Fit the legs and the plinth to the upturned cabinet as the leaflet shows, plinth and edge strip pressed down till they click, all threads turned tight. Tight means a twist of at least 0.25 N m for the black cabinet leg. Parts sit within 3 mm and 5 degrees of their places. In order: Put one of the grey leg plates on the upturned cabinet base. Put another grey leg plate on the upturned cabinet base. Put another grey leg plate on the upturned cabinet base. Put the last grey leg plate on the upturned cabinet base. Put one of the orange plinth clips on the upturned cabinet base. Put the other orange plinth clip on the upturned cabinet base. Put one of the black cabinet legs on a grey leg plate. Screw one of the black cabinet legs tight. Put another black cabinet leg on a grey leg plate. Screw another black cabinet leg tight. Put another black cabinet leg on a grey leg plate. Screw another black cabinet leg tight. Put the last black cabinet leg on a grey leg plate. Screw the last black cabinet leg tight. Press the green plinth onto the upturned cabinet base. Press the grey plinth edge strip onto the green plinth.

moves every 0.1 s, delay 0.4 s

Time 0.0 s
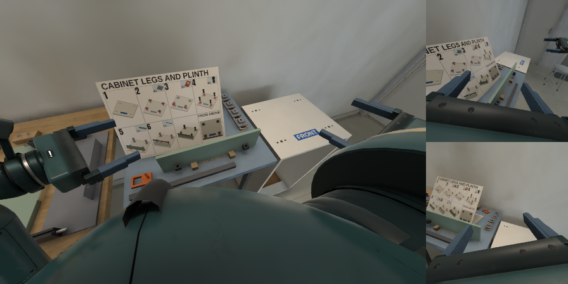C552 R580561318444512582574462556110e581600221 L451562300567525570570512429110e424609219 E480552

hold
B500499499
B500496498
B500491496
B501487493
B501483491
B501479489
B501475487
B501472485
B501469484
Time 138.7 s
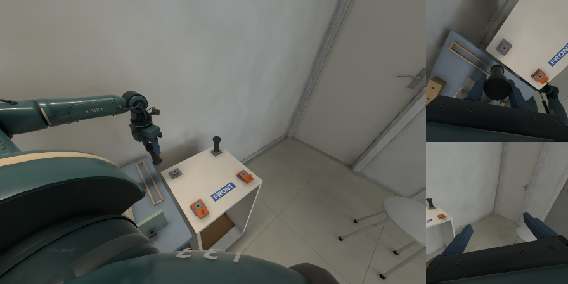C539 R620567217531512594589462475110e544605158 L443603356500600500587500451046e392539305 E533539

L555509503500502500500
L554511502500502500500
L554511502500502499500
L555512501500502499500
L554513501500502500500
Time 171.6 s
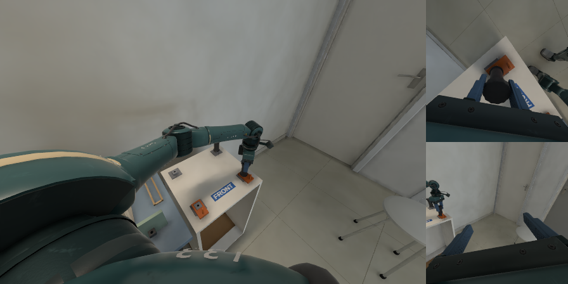C539 R620567217531512594589462475110e544605157 L540634364500600500455500411046e474566331 E533539

L498499502501554498500
L498499503501555498500
L499499503501555498500
L499499503501555498500
L500499503501554497500
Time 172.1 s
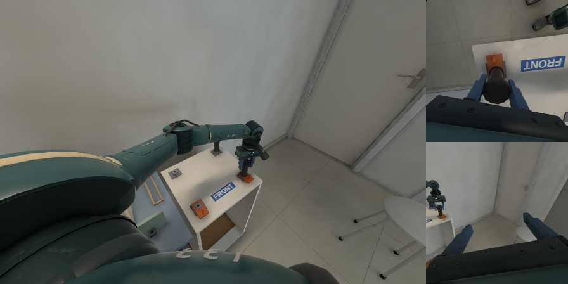C539 R620567217531512594589462475110e544605158 L540635364499600499401499489046e474565332 E533539

L500499502500542497500
L500498502500521498500
hold
hold
L501498502500500499510
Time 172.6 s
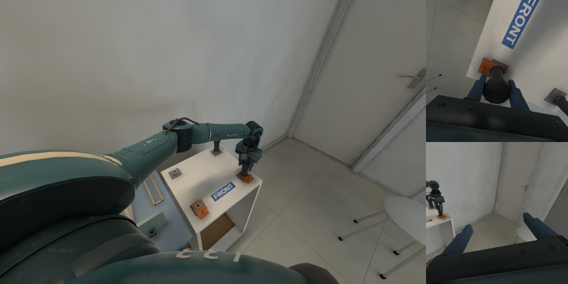C539 R620566217531512594589462475110e544605158 L539635364499600500433499574046e474563333 E533539

L501498502500500499507
hold
hold
L500501499499497499500
L500501499499479500500
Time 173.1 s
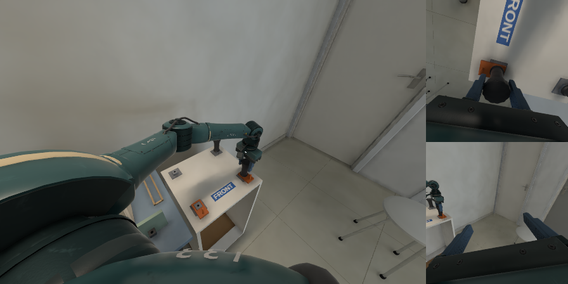C539 R620566217531512594589462475110e544605158 L540634364499600501437499577053e474563333 E533539

L500500500500459500500
L500499500500449501500
L499500500499447501500e499505498
L500500500499448500500
L500500500500448500500
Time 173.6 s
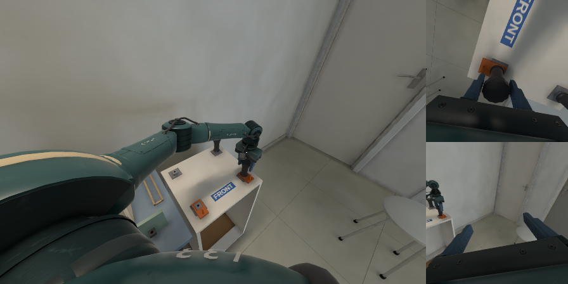C539 R620566217531512594589462475110e544605158 L540634364500600500416500554053e473563333 E533539

L500500500500448501500
L500500500499451501500
L500500500499469500500
L500500500500489500500
hold
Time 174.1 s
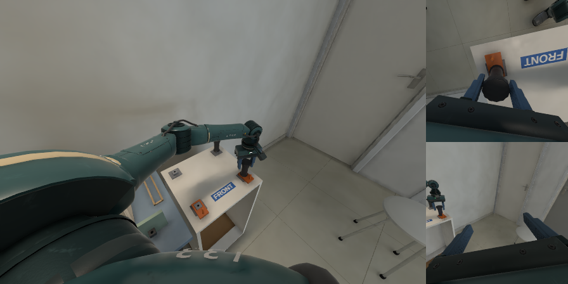C539 R620566217531512594589462475110e544605158 L539634364500600500408500460053e473565332 E533539

L500500500500501500484
L500500500
L500500500500500500500
hold
L499500499500503500500
